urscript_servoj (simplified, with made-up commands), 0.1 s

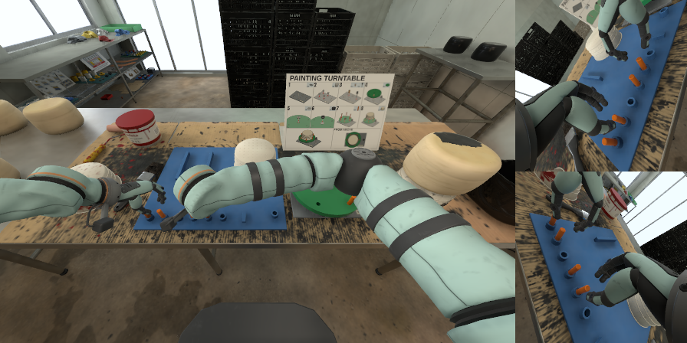R joints 89 13 -73 103 76 -102 111, 398 152 945, 0 0 -100, 88 47 0, 28, tips 13 19 105, 19 60 105, 6 60 105. L joints 89 104 -100 137 72 -37 49, 397 288 946, 0 0 -100, -88 47 0, 28, tips 12 -19 104, 20 -59 105, 5 -60 106. Torso joints 238. Base. Head 0 40. Camera 146 2 1362, 67 0 -74, 0 -100 0
right: servoj([1.5455, 0.2356, -1.2778, 1.7950, 1.3216, -1.7779, 1.9303])
right: rq_move(165)
right: set_thumb([0.013, 0.019, 0.105])
right: set_index([0.019, 0.060, 0.105])
right: set_middle([0.006, 0.060, 0.105])
left: servoj([1.5554, 1.8221, -1.7368, 2.3900, 1.2653, -0.6537, 0.8486])
left: rq_move(167)
left: set_thumb([0.012, -0.019, 0.104])
left: set_index([0.020, -0.059, 0.105])
left: set_middle([0.005, -0.060, 0.106])
set_torso([0.238])
set_base([0.000, 0.000, 0.0000])
set_head([-0.0004, 0.7002])

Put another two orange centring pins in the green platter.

right: servoj([1.5234, 0.2271, -1.2945, 1.7852, 1.2882, -1.7614, 1.9243])
right: set_index([0.020, 0.060, 0.106])
left: servoj([1.5198, 1.7999, -1.7436, 2.3796, 1.1899, -0.6296, 0.8892])
left: rq_move(168)
left: set_thumb([0.013, -0.019, 0.104])
left: set_index([0.020, -0.060, 0.105])
set_base([0.000, 0.000, -0.0001])
set_head([-0.0017, 0.6998])
